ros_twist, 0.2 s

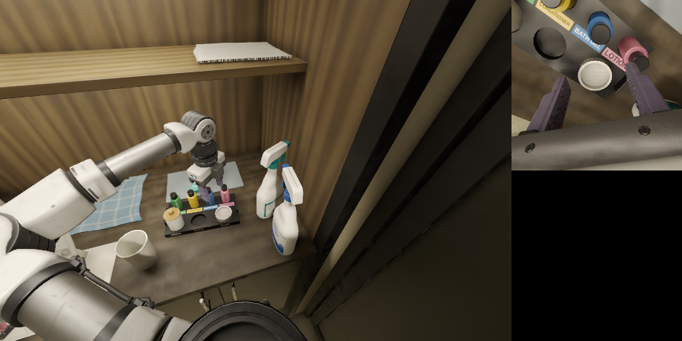R 674 58 196, 1 0 -100, 80 -60 1, 62. Base. Camera 252 -13 643, 74 -12 -67, -16 -99 0

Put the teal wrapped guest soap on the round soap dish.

twist: {linear: {x: 0.184, y: 0.133, z: 0.003}, angular: {x: 0.00, y: 0.00, z: 0.00}}
gripper: {position: 0.054}
cmd_vel: {linear: {x: 0.000, y: 0.000}, angular: {z: 0.00}}
